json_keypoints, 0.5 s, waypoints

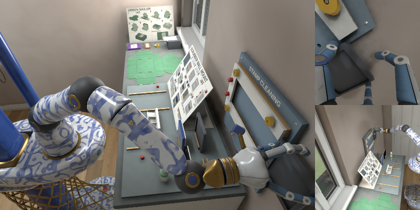R 785 -330 390, 100 2 7, -1 -87 50, 114, tips 0 -80 145, 25 14 144, -73 46 144. Base. Camera 460 -555 801, 3 74 -67, 100 -8 -4
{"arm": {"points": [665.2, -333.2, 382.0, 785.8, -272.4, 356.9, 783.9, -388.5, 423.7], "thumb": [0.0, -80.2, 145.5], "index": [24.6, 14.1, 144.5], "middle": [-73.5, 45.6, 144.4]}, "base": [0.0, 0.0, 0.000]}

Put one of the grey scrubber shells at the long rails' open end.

{"arm": {"points": [671.7, -328.6, 380.3, 793.5, -275.3, 363.4, 788.7, -378.4, 422.5], "thumb": [2.0, -49.3, 150.4], "index": [24.7, 14.1, 144.4], "middle": [-45.4, 10.2, 152.0]}, "base": [-0.1, -0.1, -0.001]}
